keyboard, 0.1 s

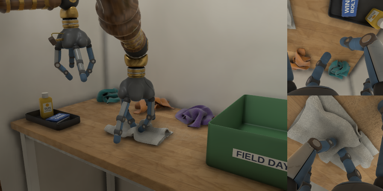R -25 314 792, 0 100 1, 86 1 -50, 6, tips 0 -9 180, 118 0 176, 0 16 179, -116 0 177. L -262 154 941, 4 100 7, -91 7 -40, 37, tips 0 28 179, 144 0 160, 0 -28 179, -144 0 159. Base. Camera 339, 0 25 97, 100 0 0

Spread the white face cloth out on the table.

R> x6 L> x1
